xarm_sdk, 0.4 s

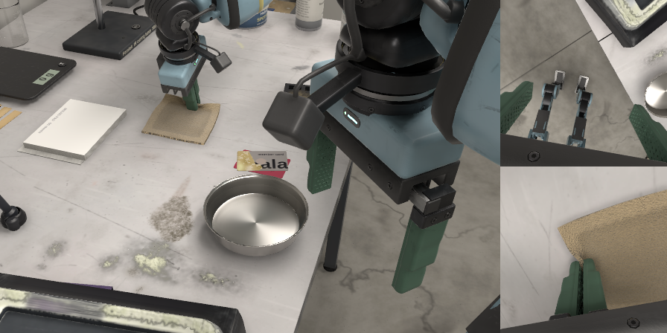R 355 -628 17, -18 -18 -97, 67 70 -26, 3. L 431 -27 264, 0 0 -100, 0 -100 0, 110. Camera 647 211 567, -35 -70 -63, -90 44 1
right.set_servo_cartesian([355.1, -627.9, 17.5, -165.2, -0.2, 136.0])
right.set_gripper_position(20)
left.set_servo_cartesian([431.3, -26.7, 263.7, 180.0, 0.0, 0.1])
left.set_gripper_position(850)

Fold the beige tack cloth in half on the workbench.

right.set_servo_cartesian([373.4, -612.6, 42.6, -161.5, 0.1, 134.2])
right.set_gripper_position(0)
left.set_servo_cartesian([431.5, -26.8, 263.7, 180.0, 0.0, 0.1])
